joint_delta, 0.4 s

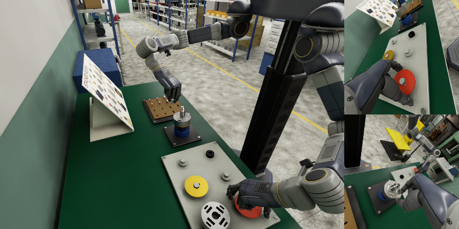R joints 14 80 -77 54 111 -91 -84, 512 -13 174, 0 0 -100, -55 83 0, 3, tips 15 34 124, 16 58 125, 6 45 63, -10 43 56, -22 42 51. L joints 82 47 -66 69 79 -85 -80, 426 426 18, 0 0 -100, -55 84 0, 92, tips 15 7 125, 24 -100 126, 6 -100 125, -10 -40 66, -22 -39 60. Torso joints 605. Base. Camera 745 612 564, -28 -77 -58, -94 35 -1

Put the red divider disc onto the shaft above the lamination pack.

R377477495392484488400497t501514495i502486495m500499500r500501500l501499501 L500500500502500500501499t500500500i500501500m500499500r500500500l501500499 B500500500
